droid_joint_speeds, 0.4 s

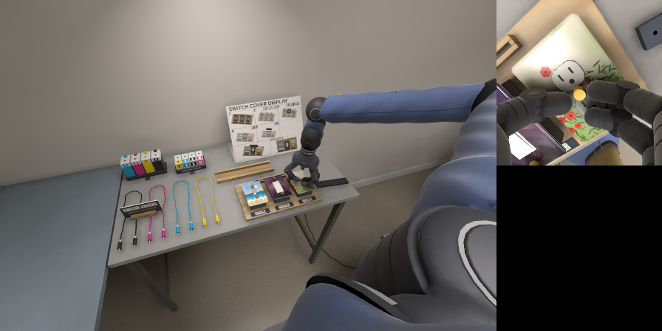R joints 96 81 -115 112 -72 -6 -94, 552 -597 921, 1 1 -100, -83 -56 -1, 13, tips 0 -19 158, 15 17 160, -15 17 160. Torso joints 815. Base. Head -32 43. Camera 125 -54 1636, 62 -38 -69, -53 -85 0

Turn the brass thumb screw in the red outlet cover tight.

[-0.04, 0.01, 0.04, 0.00, 0.00, -0.01, -0.95, 0.98, 0.000, 0.012, 0.001, 0.000, -0.012, 0.000, 0.000, -0.012, -0.001, 0.000, 0.000, 0.000, 0.000, 0.00, 0.00]
